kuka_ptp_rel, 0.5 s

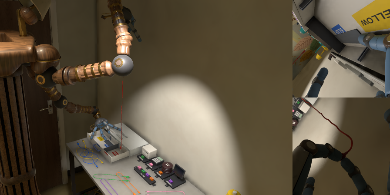R joints 53 101 -30 108 97 -111 59, 597 -260 1040, 58 25 -78, 81 -7 58, 4, tips 0 -11 163, 116 0 177, 0 12 163, -116 0 177. L joints -3 25 28 44 42 -92 -119, 655 112 74, 0 -86 -52, 0 52 -86, 100, tips 0 60 179, 145 0 158, 0 -59 179, -145 0 158. Torso joints 676. Base. Camera -294 -1619 1277, 57 72 -38, 80 -60 6

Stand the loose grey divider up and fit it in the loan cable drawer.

R: GRIP(0.0)
L: PTP_REL {A1 -1.51, A2 -1.52, A3 -0.16, A4 4.11, A5 0.24, A6 -0.39, A7 2.12}
L: GRIP(98.7)
L: SET_thumb({thumb_x 0.0, thumb_y -1.0, thumb_z -0.8})
